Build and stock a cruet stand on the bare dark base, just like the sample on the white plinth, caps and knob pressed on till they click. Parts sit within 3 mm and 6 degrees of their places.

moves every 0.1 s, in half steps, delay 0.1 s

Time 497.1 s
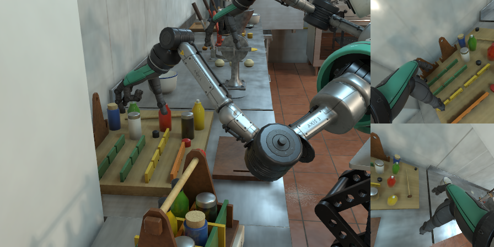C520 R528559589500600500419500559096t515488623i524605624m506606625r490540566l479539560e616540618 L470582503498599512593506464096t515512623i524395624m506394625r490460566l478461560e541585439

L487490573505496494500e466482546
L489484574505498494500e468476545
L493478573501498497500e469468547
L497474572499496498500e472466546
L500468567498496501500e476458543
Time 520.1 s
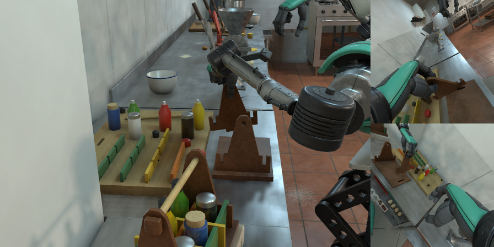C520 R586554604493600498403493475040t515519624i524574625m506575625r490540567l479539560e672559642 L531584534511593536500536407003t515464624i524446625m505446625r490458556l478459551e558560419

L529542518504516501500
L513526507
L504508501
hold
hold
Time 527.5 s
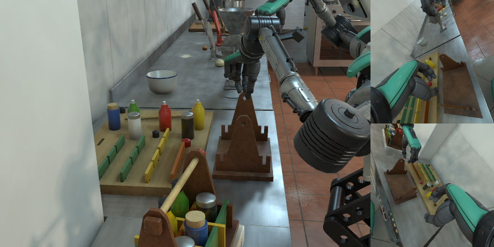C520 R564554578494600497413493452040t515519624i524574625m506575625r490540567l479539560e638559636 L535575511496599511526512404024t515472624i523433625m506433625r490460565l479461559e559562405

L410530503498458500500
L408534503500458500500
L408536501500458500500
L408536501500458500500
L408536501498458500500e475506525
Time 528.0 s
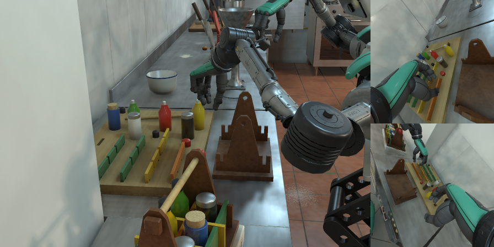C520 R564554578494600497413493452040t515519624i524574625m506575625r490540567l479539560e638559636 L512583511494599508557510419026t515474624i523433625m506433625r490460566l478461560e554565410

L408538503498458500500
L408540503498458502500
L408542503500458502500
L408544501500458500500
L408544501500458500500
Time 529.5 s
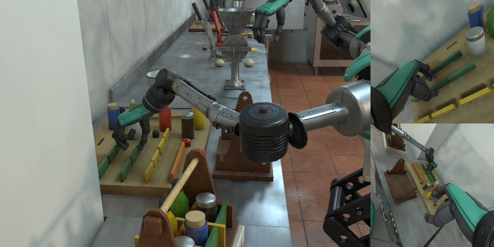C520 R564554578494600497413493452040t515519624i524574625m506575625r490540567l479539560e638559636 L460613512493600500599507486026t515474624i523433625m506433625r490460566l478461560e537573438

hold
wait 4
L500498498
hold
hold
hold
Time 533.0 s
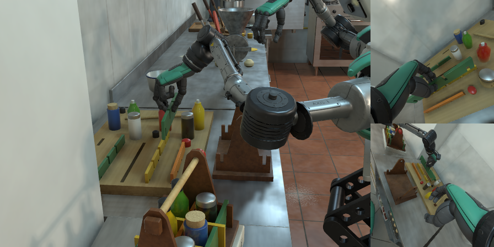C520 R564554578494600497413493452040t515519624i524574625m506575625r490540567l479539560e638559636 L490587518492600501599508486003t515463624i523445625m506445625r490460557l479460552e538564434

L613520524
L609532524t501485495i498509497r500498499l500499500
L599544521
L585552520
L557554513
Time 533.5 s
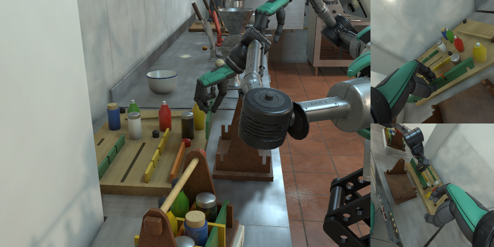C520 R564554578494600497413493452040t515519624i524574625m506575625r490540567l479539560e638559636 L517592524492600501599508486003t515463624i523445625m506445625r490458556l478458551e537566437

L532546508e498514506
L514528501
L504510500
hold
hold
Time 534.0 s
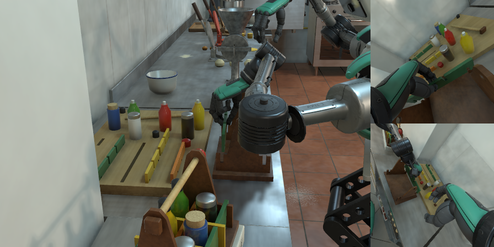C520 R564554578494600497413493452040t515519624i524574625m506575625r490540567l479539560e638559636 L525601525493600501599507486003t515463624i523445625m506445625r490457556l478458551e536569438

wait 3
L500500500500502500500
L498504502502504496500
L496508504504504496500
L496510502
L500512500
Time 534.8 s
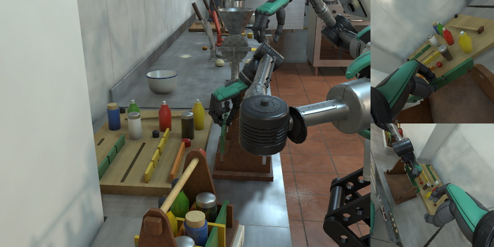C520 R564554578494600497413493452040t515519624i524574625m506575625r490540567l479539560e638559636 L525602526495600502599505484003t515463624i523445625m506445625r490457556l478458551e537570438

L502512500
L502512500
L500512500
L500512500
L500512500
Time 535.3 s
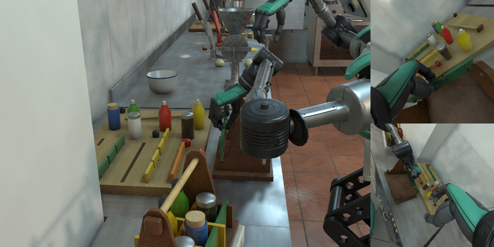C520 R564554578494600497413493452040t515519624i524574625m506575625r490540567l479539560e638559636 L525605526495600502599505484003t515463624i523445625m506445625r490457556l478458551e537571437

L502512500
L500512500
L500510500
L500510500
L500510500
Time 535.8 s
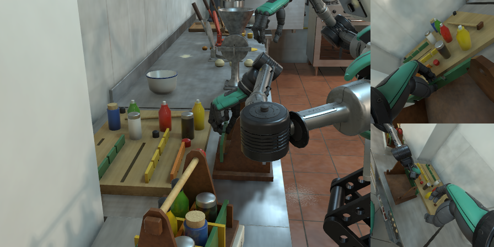C520 R564554578494600497413493452040t515519624i524574625m506575625r490540567l479539560e638559636 L525608526495600502599505484003t515463624i523445625m506445625r490457556l478458551e537573437

L500512500
L500512498
L502512498
L502512500
L500512500
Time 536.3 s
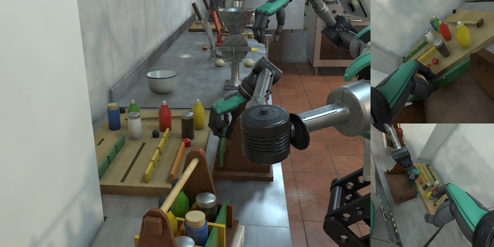C520 R564554578494600497413493452040t515519624i524574625m506575625r490540567l479539560e638559636 L525611526495600502599505484003t515463624i523445625m506445625r490457556l478458551e538574436

L500510500
L500510500
L500512500
L500512500
L500512500
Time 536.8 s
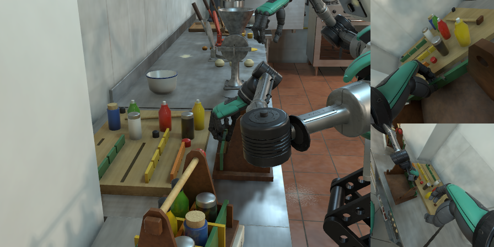C520 R564554578494600497413493452040t515519624i524574625m506575625r490540567l479539560e638559636 L525615526495600502598505484003t515463624i523445625m506445625r490457556l478458551e538576436

L500512500
L500512500
hold
L500498500
hold
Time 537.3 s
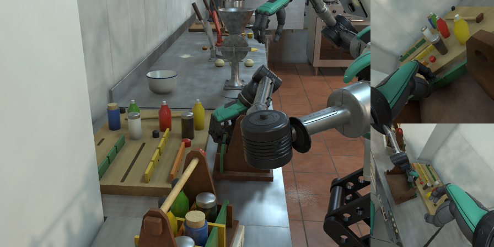C520 R564554578494600497413493452040t515519624i524574625m506575625r490540567l479539560e638559636 L525617526495600503598506484003t515463624i523445625m506445625r490457556l478458551e538577436

hold
hold
Lt501483494i499508497m500507497
hold
L500500498t501490497i499505498m500504498
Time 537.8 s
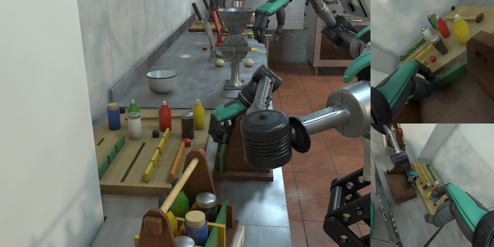C520 R564554578494600497413493452040t515519624i524574625m506575625r490540567l479539560e638559636 L525616526495600502599505484003t515463624i523445625m507445625r490457556l478458551e538576436

L500498498t500498500i499501500m499501500
Lt500501500i499499500m499499500
L500498500t500501500i500498500m500498500
L500496500t500502499m500498499
L502486500t500502500i500497500m500497500
L502476500t500507500i500492500m500492500r500501502l500501502
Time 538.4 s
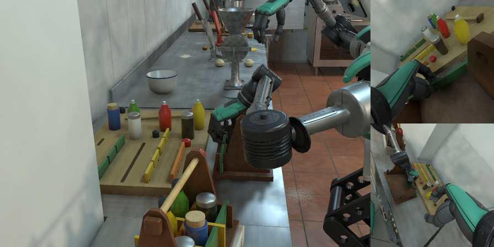C520 R564554578494600497413493452040t515519624i524574625m506575625r490540567l479539560e638559636 L525616526495600502599505484008t515466624i523443626m506443625r490457556l478458551e538576436

L500468500t500508500i500490500m500490500r500501504l500501503
L490464499498500500500t500506500i501492500r500503505l501502506
L468456496494500500500m500496500r500501506l501501504
L440454493490500501500l500500503
L413462488488500503500r500500504l500500502
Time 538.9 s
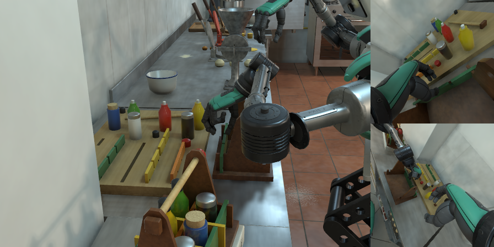C520 R564554578494600497413493452040t515519624i524574625m506575625r490540567l479539560e638559636 L521607525495600500599505484026t515474624i524433626m506433625r490460562l478460556e538573437

L399476487486500503500r500500502e496478506
L393484485484500503500r500500502e495480510
L393488487484500505500l501500501e493482518
L393492485484500505500r500500501
L393494485484498505500
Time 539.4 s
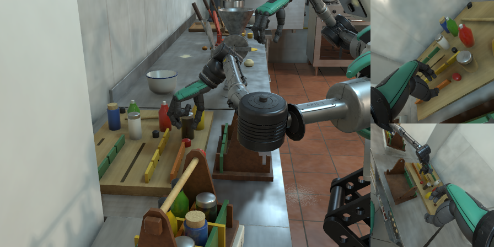C520 R564554578494600497412493452040t515519624i524574625m506575625r490540567l479539560e638559636 L495602522493599487598505483026t515474624i524433626m506433625r490460565l479460558e536568439

L391498486484498505500l500501501
L391500486484500507500
L391504486484500507500
L391508486484500507500e490490549
L393514487484500505500e491490559
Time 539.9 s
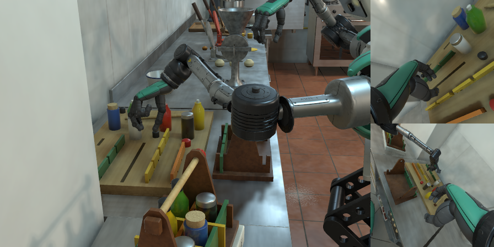C520 R564554578494600497412493452040t515519624i524574625m506575625r490540567l479539560e638559636 L468602518490596473598505483026t515474624i524433626m506433625r490460566l479461559e534567448

L397520487484500505500
L409534489486500505500
L427542490490500507500
L454546494494500504500
L478538497496500504500
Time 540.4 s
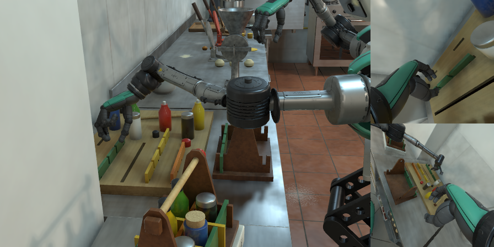C520 R564554578494600497412493452040t515519624i524574625m506575625r490540567l479539560e638559636 L446609515488592462598505483026t515474624i524433626m506433625r490460566l479461559e533567463

L494522500
hold
L500500500
hold
hold
hold
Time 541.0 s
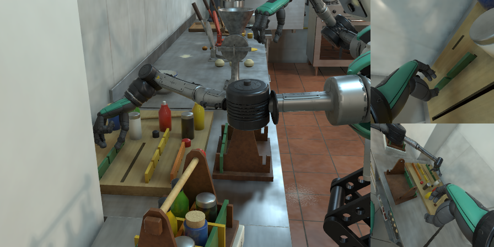C520 R564554578494600497413493452040t515519624i524574625m506575625r490540567l479539560e638559636 L444613515487591461598507483026t515474624i524433626m506433625r490460566l479461559e533569466

hold
L500514500t500495500i500505500m500504500
L500526500i500506500
L500534500t500495500i500506500m500504500
L500530502t500496500i500506500m500504500
L502520500t500496500i500506500m500504500
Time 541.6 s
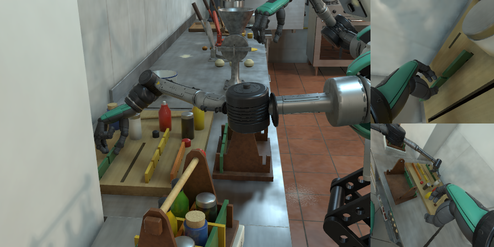C520 R564554578494600497413493452040t515519624i524574625m506575625r490540567l479539560e638559636 L444618515487591461598507483016t515469624i524439626m506437625r490460566l479461559e533571466

L502508500t500496500i500506500m500504500
Lt500496500i500506499m500505500
Lt500495500i500506499m500504500
L500498500t500500499i500501499m500505500
Lt500501499m500505500
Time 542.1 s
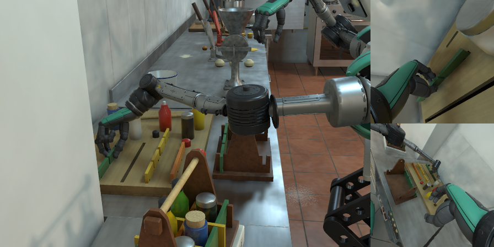C520 R564554578494600497413493452040t515519624i524574625m506575625r490540567l479539560e638559636 L444620515487591461598507483005t515465625i525445626m506444625r490460566l479461559e533572466

Lm500505500
L500496500t500493498i499503499m500500499
L500486500t501486497i498506499m500502498r500500498l500499498
L502472500t502480494i498509497m499505496r500500497l501500497
L502458500m499508496l501499497
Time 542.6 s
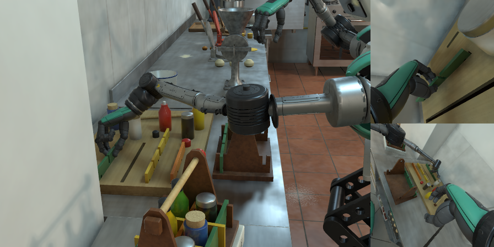C520 R564554578494600497413493452040t515519624i524574625m506575625r490540567l479539560e638559636 L444618515487591461598507483004t515464624i524445626m506444625r490460565l478461558e533572467

L506448500i498510496m499509495r500500497l501499497
L524436497r500500497e497468474
L548426496m500508496l500500498
L576426492r500500497l500500498
L594430491
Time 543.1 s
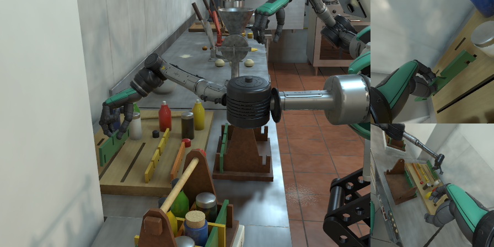C520 R564554578494600497413493452040t515519624i524574625m506575625r490540567l479539560e638559636 L450604514486591461598507483003t515463624i524445626m506445625r490460561l479460555e533566461

L604436489r500499497l500499498
L608440490e509476445
L608442490
L610444490r500499498l500499498
L610446490
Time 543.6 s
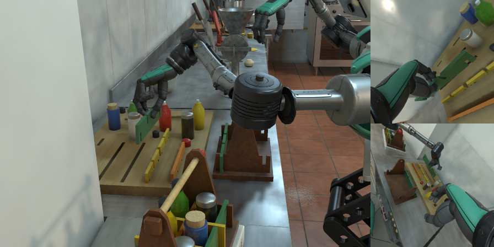C520 R564554578494600497413493452040t515519624i524574625m506575625r490540567l479539560e638559636 L476588512486591462598508482003t515463624i524445626m506445625r490459557l478459552e534560447

L610446490e509476476
L612448492r499498499e511456479
L614450494e515436481
Re500500500 L614454498e519426487
L614456500e522422493
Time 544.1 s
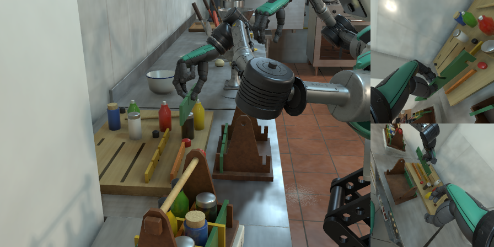C520 R564554578494600497413493452040t515519624i524574625m506575625r490540567l479539560e638559636 L503575510486591462598508482003t515463624i524445626m506445625r490457556l478458550e537552440

L616462504500500496500e524422505
L619468510e529416513
L619482520e529416527
L616496530e528422543
L606524541e527428559
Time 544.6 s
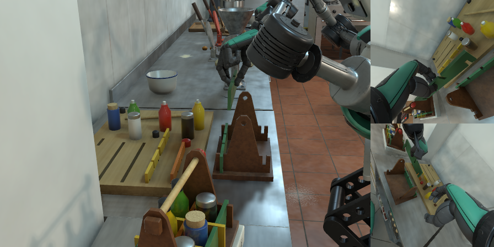C520 R564554578494600497413493452040t515519624i524574625m506575625r490540567l479539560e638558636 L532568512486592462598507482003t515463624i524445626m506445625r490457556l478458550e543532441

L592550545e532430568
L572578540e536436570
L554598531e532450570
L533606518e513480563
L519600511e495506556
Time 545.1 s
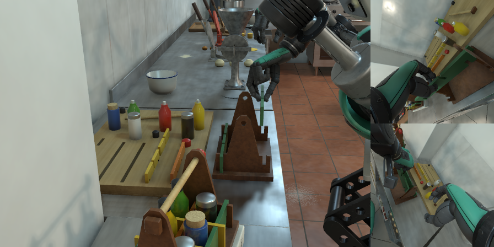C520 R564554578494600497413493452040t515519624i524574625m506575625r490540567l479539560e638559636 L551585521487591462598507482003t515463624i524445626m506445625r490457556l478458550e551516457

L508584504
L504560502
L502532500
L502512500
hold
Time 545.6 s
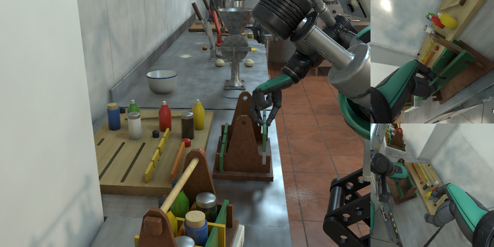C520 R564554578494600497413493452040t515519624i524574625m506575625r490540567l479539560e638559636 L553601522487592462598506482003t515463624i524445626m506445625r490457556l478458550e549519467

hold
Lt502484495
hold
hold
hold
L500500500502500500500
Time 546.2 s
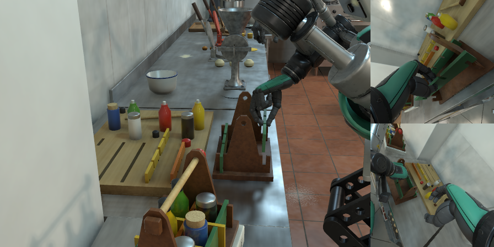C520 R564554578494600497413493452040t515519624i524574625m506575625r490540567l479539560e638559636 L553601522487592462598506482003t515463624i524446626m506445625r490457556l478458550e549519467

L498502500504498500500
L498502500508496500500
L498502500508496498500
L500504500506498498500
L500508500
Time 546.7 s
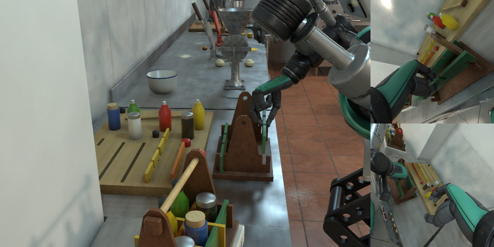C520 R564554578494600497413493452040t515519624i524574625m506575625r490540567l479539560e638559636 L552602522489593466599506484003t515463624i524446626m506445625r490457556l478458550e548519466

L500512500
L500512500
L500512498
L500512498
L500512500
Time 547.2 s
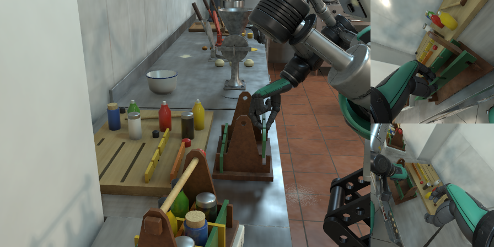C520 R564554578494600497413493452040t515519624i524574625m506575625r490540567l479539560e638559636 L552604522489594467599506485003t515463624i524446626m506445625r490457556l478458550e547521466

L500510500
L500510500
L502512500i498509497m499509495
L502512500
L500512500
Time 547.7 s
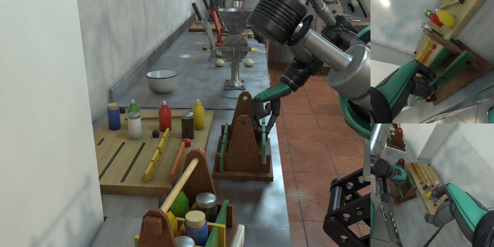C520 R564554578494600497413493452040t515519624i524574625m506575625r490540567l479539560e638559636 L552608522489594467599506485003t515463624i524446626m506445625r490457556l478458550e547522468

L500512500
L500512500
L500512500
L500510500
L500510500
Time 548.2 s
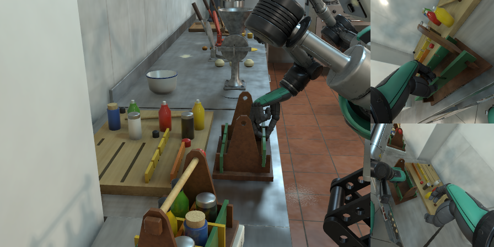C520 R564554578494600497413493452040t515519624i524574625m506575625r490540567l479539560e638559636 L552611522489594467599506485003t515463625i524446626m506445625r490457556l478458550e546523470

L500512500e500498508
L500512498
L500512500
L502512500
L500512500
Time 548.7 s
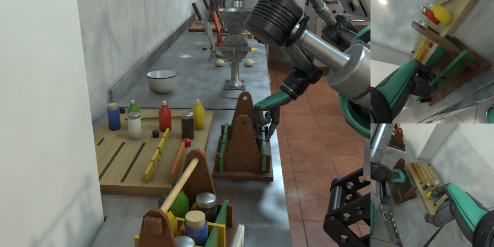C520 R564554578494600497413493452040t515519624i524574625m506575625r490540567l479539560e638558636 L552614522489594467599506485003t515463625i524446626m506445625r490457556l478458550e546524472

L500510500
L500512500
L500512500
hold
L500498500
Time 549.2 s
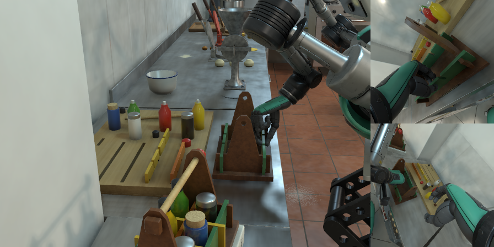C520 R564554578494600497413493452040t515519624i524574625m506575625r490540567l479539560e638558636 L552617522489594467599506485003t514463625i524446626m506445625r490457556l478458550e545525473

hold
hold
Lm500508497
hold
hold
Lt501489496i499506498m499505497
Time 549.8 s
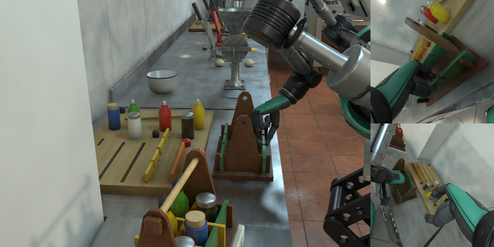C520 R564554578494600497413493452040t515519624i524574625m506575625r490540567l479539560e638558636 L552616522489594467599506485003t515464625i524446626m507445625r490457556l478458550e545525473

L500498500t500497499i500501499m499501499
Lt500501500i500499500m500499500
L500496498t500501500i499498500m500498500
L502490498t500502500i499498500m500498500
L502480500t500502500i500498500m500498500
L502472500t500506500i500492500m500494500r500501502l500501501
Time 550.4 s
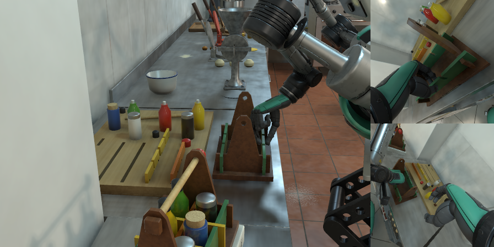C520 R564554578494600497413493452040t515519624i524574625m506575625r490540567l479539560e638558636 L552615522489594467599506485008t515466625i524443626m506443625r490457556l478458550e545525472

L496464500t500508500i500489500m500490500r501504504l501502505
L472458503502500500500r500501505l500502504
L444456505i500495500r500501503l501502504
L416464508502500500500r500499505l500501504e500498452
L400478511e496504460
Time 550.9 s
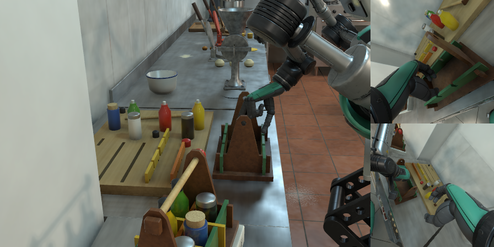C520 R564554578494600497413493452040t515519624i524574625m506575625r490540567l479539560e638558636 L545606523489594468599506485026t515474625i524432626m506433625r490459560l478461555e546522465

L391490514502502502500l500500503e492512468
L389496514504502502500r500500502e489518477
L388500512t500499500l501500501e489518485
L390502512504500502500l501500501e488520493
L390506512r500501501e486524499
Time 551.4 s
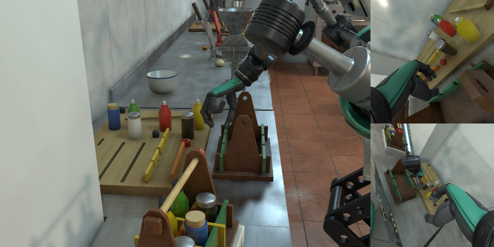C520 R564554578494600497413493452040t515519624i524574625m506575625r490540567l479539560e638558636 L518604526489594469599506484026t515474625i524432626m506433625r490459565l479461559e544525458

L389506514504502502500e484528505
L389510514e485528511
L391514514504502502500e485528517
L401522513e485530521
L412526510504500502500e485532523
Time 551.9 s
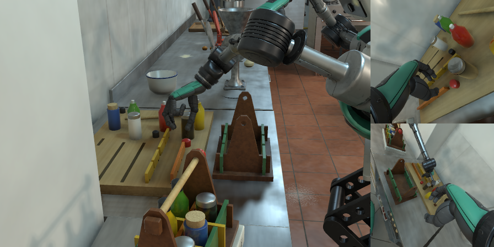C520 R564554578494600497412493452040t515519624i524574625m506575625r490540567l479539560e638559636 L491606530489595471598506484026t515473625i524432626m506433625r490460566l479461560e540532460

L436532509
L460532506
L484524505
hold
hold
